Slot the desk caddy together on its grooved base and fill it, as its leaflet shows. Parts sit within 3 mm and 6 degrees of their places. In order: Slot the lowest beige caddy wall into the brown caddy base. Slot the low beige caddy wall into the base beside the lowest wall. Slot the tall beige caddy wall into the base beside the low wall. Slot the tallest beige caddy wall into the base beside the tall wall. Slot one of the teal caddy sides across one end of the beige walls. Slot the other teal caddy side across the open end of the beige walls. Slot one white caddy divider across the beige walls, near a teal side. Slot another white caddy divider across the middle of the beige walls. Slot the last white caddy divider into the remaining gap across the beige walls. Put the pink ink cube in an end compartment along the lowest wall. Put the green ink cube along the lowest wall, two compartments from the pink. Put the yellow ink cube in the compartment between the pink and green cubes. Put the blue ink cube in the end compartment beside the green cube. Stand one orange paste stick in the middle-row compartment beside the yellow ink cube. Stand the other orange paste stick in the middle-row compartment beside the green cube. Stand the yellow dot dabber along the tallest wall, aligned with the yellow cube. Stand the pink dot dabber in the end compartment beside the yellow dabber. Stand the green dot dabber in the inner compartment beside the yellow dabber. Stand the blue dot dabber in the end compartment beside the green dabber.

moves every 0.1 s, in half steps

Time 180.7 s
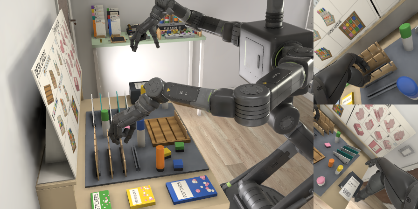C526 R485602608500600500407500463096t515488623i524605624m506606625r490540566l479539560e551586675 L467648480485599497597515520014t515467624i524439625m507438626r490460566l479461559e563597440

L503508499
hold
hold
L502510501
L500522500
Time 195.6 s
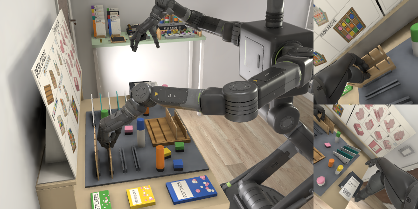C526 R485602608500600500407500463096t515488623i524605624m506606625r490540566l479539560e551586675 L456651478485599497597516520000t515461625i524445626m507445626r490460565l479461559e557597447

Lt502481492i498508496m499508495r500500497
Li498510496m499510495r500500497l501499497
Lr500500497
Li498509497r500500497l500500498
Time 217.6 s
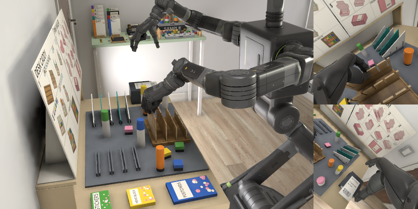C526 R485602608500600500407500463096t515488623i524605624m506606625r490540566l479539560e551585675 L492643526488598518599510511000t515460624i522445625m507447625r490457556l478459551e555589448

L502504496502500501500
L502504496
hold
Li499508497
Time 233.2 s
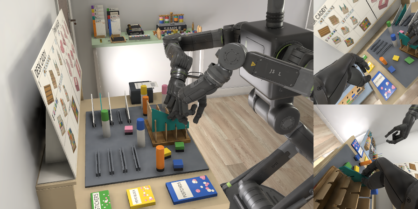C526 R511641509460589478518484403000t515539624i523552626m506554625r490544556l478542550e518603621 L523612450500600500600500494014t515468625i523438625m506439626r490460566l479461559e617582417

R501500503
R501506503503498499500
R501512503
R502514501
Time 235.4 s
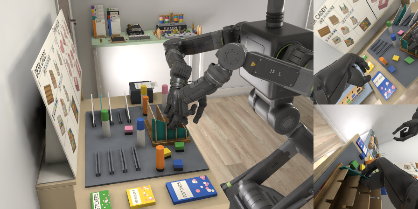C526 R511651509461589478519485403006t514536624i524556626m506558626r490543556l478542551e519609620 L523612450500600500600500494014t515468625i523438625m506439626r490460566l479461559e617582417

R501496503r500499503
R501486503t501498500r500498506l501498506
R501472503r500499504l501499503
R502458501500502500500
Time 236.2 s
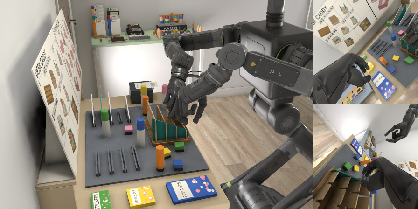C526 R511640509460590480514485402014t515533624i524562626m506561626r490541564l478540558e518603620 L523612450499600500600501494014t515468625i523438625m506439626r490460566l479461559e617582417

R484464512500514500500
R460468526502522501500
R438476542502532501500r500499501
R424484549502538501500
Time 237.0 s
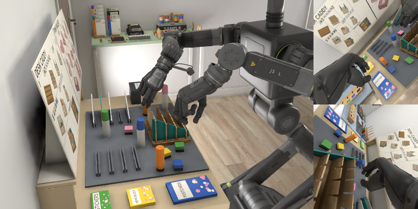C526 R486634524456590502470487405014t515533624i524562626m506561626r490540566l479539559e518599625 L522612450500600500600500494014t515468625i523438625m506439626r490460566l479461559e617582417

R430498544502542501500
R431498542502540501500
R433498543504540500500
R433496543504542500500
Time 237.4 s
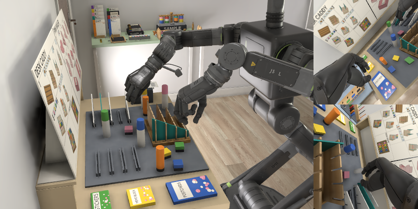C526 R472634533460590516445490417014t515533624i524562626m506561626r490540566l479539559e518598624 L522612450500600500600500494014t515468625i523438625m506439626r490460566l479461559e617582417

R433496543502542501500
R431498542502540501500
R430498544502540501500
R428496545504542502500
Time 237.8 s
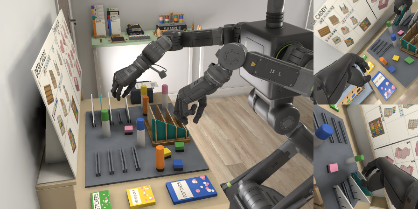C526 R459634542466590528424491436014t515533624i524562626m506561626r490540566l479539559e517598621 L522612450500600500600500494014t515468625i523438625m506439626r490460566l479461559e617582417

R425496546504542502500e495486467
R420500548502542501500
R416504552502540501500
R424514549502536501500
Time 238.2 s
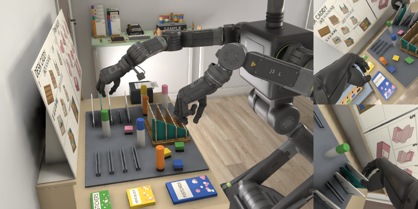C526 R443635552476589538409492460014t515533624i524562626m506561626r490540566l479539559e516596614 L523612450500600500600501494014t515468625i523438625m506439626r490460566l479461559e617582417

R435524543502530501500
R460528526502522501500
R484524512502512501500
R498528504502508501500
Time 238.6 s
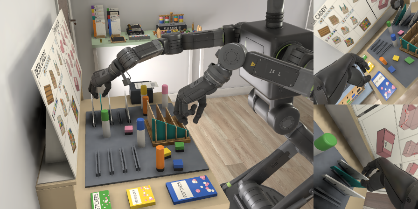C526 R436640557481589542404493473014t515533624i524562626m506561626r490540566l479539559e516597607 L522612450500600500600500494014t515468625i523438625m506439626r490460566l479461559e617582417

R501538503500508500500
R501540503
R501534503499504502500
R502520501
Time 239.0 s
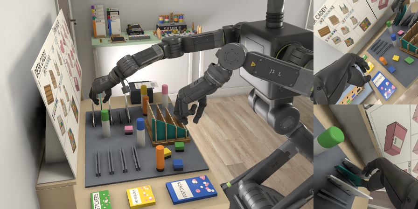C526 R436647557483589543403492477014t515533624i524562626m506561626r490540566l479539559e517601605 L522612450500600500600500494014t515468625i523438625m506439626r490460566l479461559e617582417

R502508501
hold
hold
hold
R501510503
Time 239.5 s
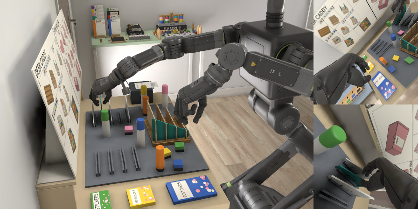C526 R436648557482589543403492477014t515533624i524562626m506561626r490540566l479539559e517602605 L523612450500600500600500494014t515468625i523438625m506439626r490460566l479461559e617582417

R501522503
R501530503501500498500e501508492
R501526503t500502500i500495499m500496499e501506492
R501518503t500504500i500493499m500494499
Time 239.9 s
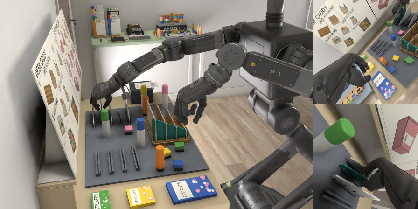C526 R436654557483589543403493477010t515534624i524559625m506559625r490540566l479539559e517604604 L522612450500600500600500494014t515468625i523438625m506439626r490460566l479461559e617582417

R502510501m500494500
Rt500504500i500495500m500495500
Rt500504500i500496500m500495500
R501498503t500502500i500496500
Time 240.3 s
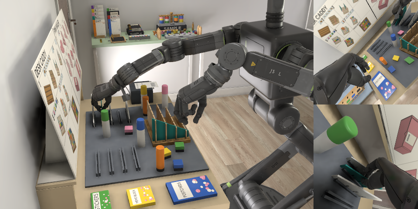C526 R436655557483589543403493477001t515537625i524553626m507553626r490540566l479539559e517604604 L523612450500600500600501494014t515468625i523438625m506439626r490460566l479461559e617582417

Rt500506498i499498499m500498498r500500499
Rt501512496i498496498m499495497r500500497l500500497
Rt502517493i498494497m499493496
Rr500500497
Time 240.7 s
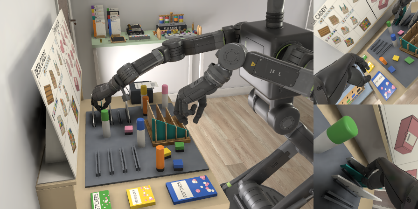C526 R436655557483589543403493477000t515539624i523553625m506553625r490540563l479540557e517604603 L522612450500600500600500494014t515468625i523438625m506439626r490460566l479461559e617582417

Rt502516494i498492497m499491496r500500497l501501498
Rl501501498
Rr500500497l501501498
Rm500492496l500500498
Rr500501497l500500498
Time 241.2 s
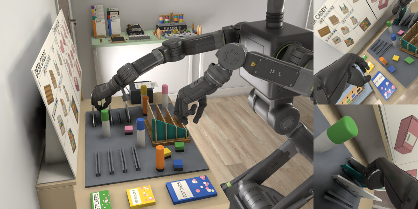C526 R436655557483589543403493476000t515539624i523553625m506552625r490540560l479541554e517604604 L523612450500600500600500494014t515468625i523438625m506439626r490460566l479461559e617582417

R501494503
R503486503r500501498l500501498
R503472503
R501456503500496500500
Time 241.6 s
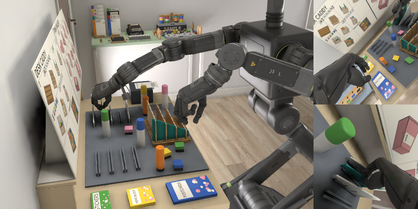C526 R436653557483589543403493476000t515539624i523553625m506552625r490541557l478541552e517604604 L522612450500600500600500494014t515468625i523438625m506439626r490460566l479461559e617582417

R501438503500488500500r499501499
R503430503500482500500
R505434502500478500500
R503446503500478500500
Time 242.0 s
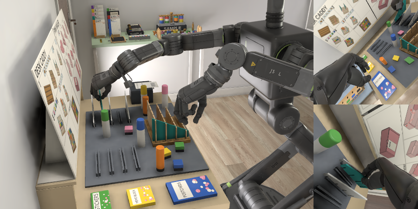C526 R436640557478589541406493466000t515539624i523553625m506552625r490542556l478542551e516598609 L523612450500600500600500494014t515468625i523438625m506439626r490460566l479461559e617582417

R503462503498482499500
R506462501498480499500e499480526
R517452501500474500500e501474538
R530446502500466500500
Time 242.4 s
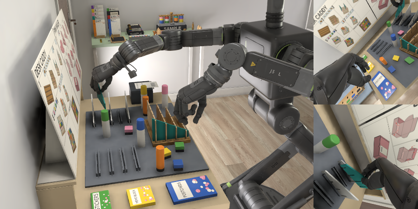C526 R437633556473589537412493453000t515539624i523553625m506552625r490542556l478542551e516594615 L522612450500600500600500494014t515468625i523438625m506439626r490460566l479461559e617582417

R543450501500462500500
R553462499498460499500
R560472498498460499500
R563484497498460499500
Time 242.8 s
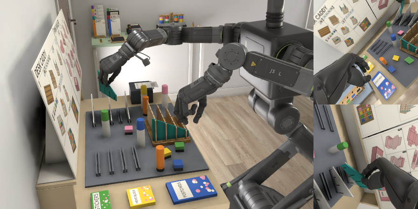C526 R446624556464589528428492431000t515539624i523553625m506552625r490542556l478542551e518592628 L523612450500600500600500494014t515468625i523438625m506439626r490460566l479461559e617582417

R563492497500460500500
R563496497500460500500
R560496498500460500500e517500547
R560498498501460498500e517498545
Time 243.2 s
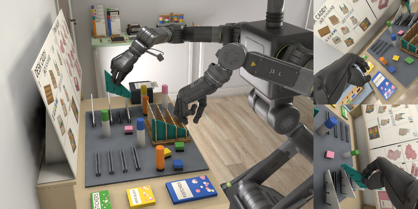C526 R458624554457589517450492414000t515539624i523553625m506552625r490542556l478542551e521594638 L523612450500600500600500494014t515468625i523438625m506439626r490460566l479461559e617582417

R562498499499460497500e517498540
R562498499499460497500t501516494r500501499
R562498499498460499500
R564498498500460500500
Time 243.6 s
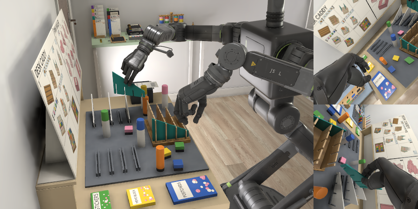C526 R470623553454589505475492403000t515539624i523553625m506552625r490542556l478542551e525594645 L523612450500600500600500494014t515468625i523438625m506439626r490460566l479461559e617582417

R567498497500460500500
R569496498500460500500
R573496497498460499500
R576498496499460497500
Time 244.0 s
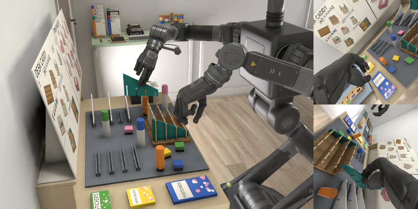C526 R483623551454588492502492400000t515539624i523553625m506552625r490543556l478542551e528595651 L522612450500600500600500494014t515468625i523438625m506439626r490460566l479461559e617582417

R579498495501462498500
R574498496501470498500
R558498497500482500500
R543500497e503494508
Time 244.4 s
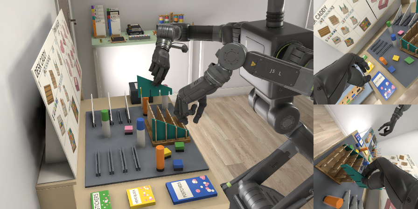C526 R497623549457589483523493403000t515539624i523553625m506552625r490543556l478542551e530596654 L523612450500600500600500494014t515468625i523438625m506439626r490460566l479461559e617582417

R537500496
R529504498
R518506499
R508508501
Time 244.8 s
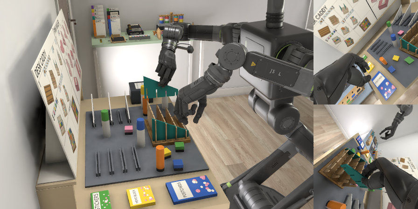C526 R503624548457589483523493403000t515539624i523553625m506552625r490543556l478542551e530595654 L523612450499600500600501494014t515468625i523438625m506439626r490460566l479461559e617582417

hold
hold
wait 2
R500502500501496503500
R501504498501492503500
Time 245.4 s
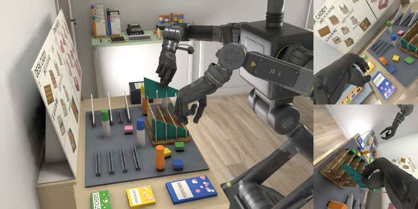C526 R503625548457589483524493403000t515539624i523553625m506552625r490543556l478542551e530596654 L523612450500600500600500494014t515468625i523438625m506439626r490460566l479461559e617582417

R501506498
R502506501
R504510502
R504514502
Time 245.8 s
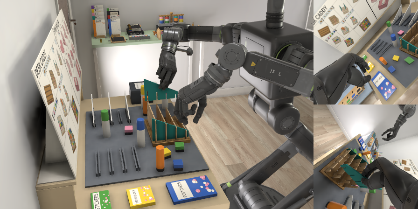C526 R503627548457588482527493404000t515539624i523553625m506552625r490543556l478542551e530597654 L523612450500600500600500494014t515468625i523438625m506439626r490460566l479461559e617582417

R501520503
R501526503
R501530503
R502530501
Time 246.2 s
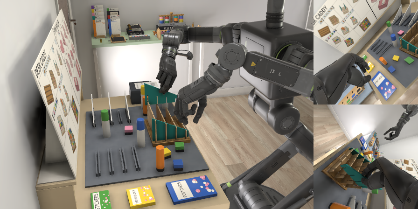C526 R503632548457588482527493404000t515539624i523553625m506552625r490543556l478542551e531599654 L523612450500600500600500494014t515468625i523438625m506439626r490460566l479461559e617582417

R501528503
R501526503
R501522503
R502518501
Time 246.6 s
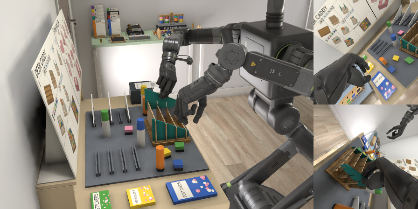C526 R503637548457588482527493404000t515539624i523553625m506552625r490543556l478542551e531602655 L523612450500600500600500494014t515468625i523438625m506439626r490460566l479461559e617582417

R502516501
R501512503
R501508503
Rt500515494i499493497
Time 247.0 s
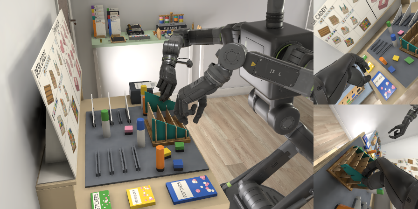C526 R503640548457588482527493404000t515539624i523553625m506552625r490543556l478542551e532603655 L523612450500600500600500494014t515468625i523438625m506439626r490460566l479461559e617582417

hold
hold
R502502501
R502506501
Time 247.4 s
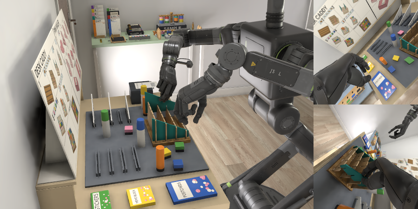C526 R503641548457588482527493404000t515539624i523553625m506552625r490543556l478542551e532603655 L523612450500600500600500494014t515468625i523438625m506439626r490460566l479461559e617582417

R501512503
R499516502
R501518503
R502518501
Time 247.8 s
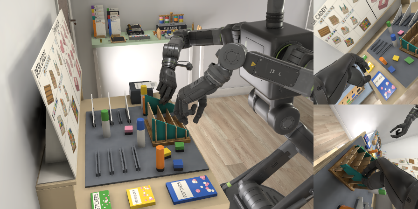C526 R503644548457588482527493404000t515539624i523553625m506552625r490543556l478542551e532605655 L523612450500600500600500494014t515468625i523438625m506439626r490460566l479461559e617582417

R501518503
R501518503
R501518503
R501518503
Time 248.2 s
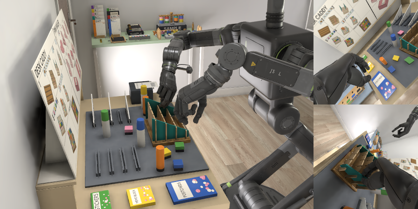C526 R503648548457588482527493404000t515539624i523553625m506552625r490543556l478542551e533607655 L523612450500600500600500494014t515468625i523438625m506439626r490460566l479461559e617582417

R502518501
R502514501
hold
hold
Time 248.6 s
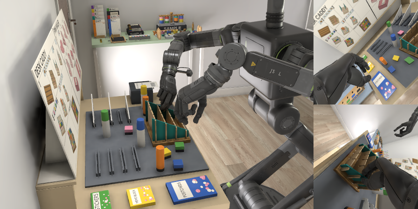C526 R503651548457588482527493404000t515539624i523553625m506552625r490543556l478542551e533608655 L523612450500600500600500494014t515468625i523438625m506439626r490460566l479461559e617582417

R501500503
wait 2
R499498502t501508498i499497499m500496498
R499496502t501500500i500499500m500499500e498490499
Rt500499500i500501500m500501500
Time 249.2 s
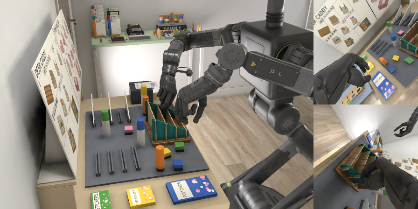C526 R503651548457588482527493404001t515537624i524554625m507553626r490543556l478542551e533608655 L523612450499600500600501494014t515468625i523438625m506439626r490460566l479461559e617582417

Rt500499500i500502500m500502500
R502498501t499499500i500502500m500502500
Rt499498500i500503500m500503500
R502496501500500500500t500495500i500505500m500507500r500500503l500499502
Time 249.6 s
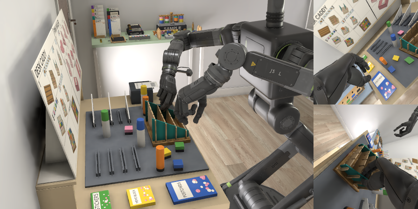C526 R503650548457588482527493404006t514535624i524557625m507556625r490543556l478542551e533607655 L523612450500600500600500494014t515468625i523438625m506439626r490460566l479461559e617582417

R501498503t500496500i500505500r500499503l501498505
R501496503t501498500r500498507l500499504
R501484503r500500504
R501468503i500501500r500500504l500500502
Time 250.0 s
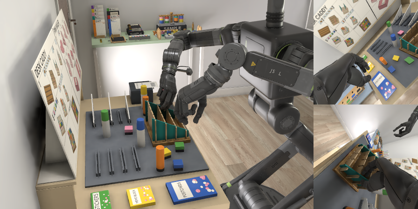C526 R503649548457588482527493404014t515532624i524561625m507562626r490541562l478540556e533607655 L523612450500600500600500494014t515468625i523438625m506439626r490460566l479461559e617582417

R502456501500506500500r500500502
R502452501499510497500r500500502l500500502
R500456500499514497500r500500502
R497464501497518497500l501500501
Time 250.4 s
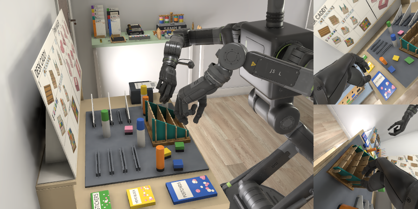C526 R503640548457589485520493402014t515532624i524561625m507562626r490541565l478540558e532603655 L523612450499600500600501494014t515468625i523438625m506439626r490460566l479461559e617582417

R489468504496524498500r500499501l501500501
R479470508497530497500r500499501
R468476512496534494500l500499501
R460482515496538494500
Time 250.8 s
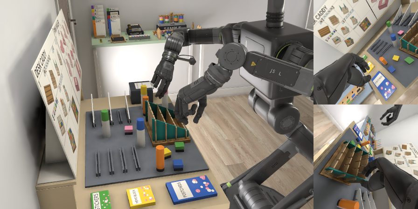C526 R498635550458590491499490401014t515532624i524561625m507562626r490540566l478539559e531602654 L523612450499600500600501494014t515468625i523438625m506439626r490460566l479461559e617582417

R458488516496540494500
R458492516495540496500
R459494515495540496500
R460496515496542494500
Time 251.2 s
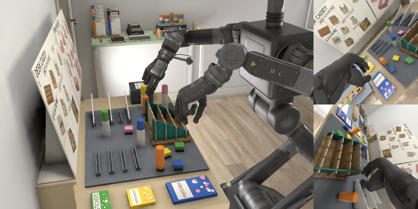C526 R490634553460592500471488405014t515532624i524561625m507562626r490540566l478539559e530603652 L523612450500600500600500494014t515468625i523438625m506439626r490460566l479461559e617582417

R460496515496542494500
R460498515496540494500e489498484
R460498515495540496500
R461498514495540496500
